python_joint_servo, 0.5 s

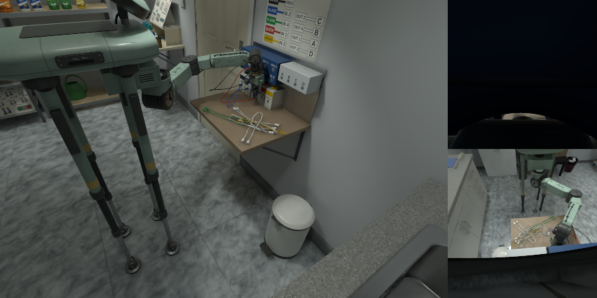R joints -47 93 81 85 -85 -90 -39, 847 51 865, 21 1 -98, 2 -100 0, 24. Torso joints 602. Base. Camera -9 -960 1495, 41 66 -63, 86 -51 2
arm.servo_j([-0.828, 1.625, 1.412, 1.485, -1.479, -1.570, -0.676])
arm.gripper.move(0.024)
torso.move(0.602)
base.move(0.000, 0.000, 0.000)

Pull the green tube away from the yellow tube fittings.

arm.servo_j([-0.835, 1.720, 1.341, 1.482, -1.573, -1.665, -0.679])
arm.gripper.move(0.071)
